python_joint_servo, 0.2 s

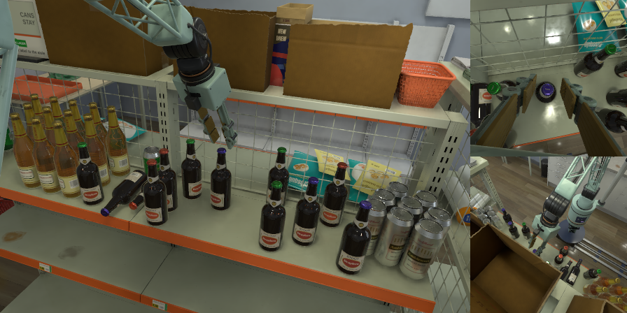R joints 32 21 96 -11 39 23, 738 -483 1231, 29 -32 -90, -73 -68 1, 52. Torso joints 91. Base. Camera -146 -315 1668, 85 -20 -49, -21 -98 4
arm.servo_j([0.551, 0.370, 1.673, -0.196, 0.674, 0.394])
arm.gripper.move(0.052)
torso.move(0.091)
base.move(0.000, 0.000, 0.000)

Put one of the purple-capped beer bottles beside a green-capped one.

arm.servo_j([0.554, 0.385, 1.713, -0.195, 0.613, 0.402])
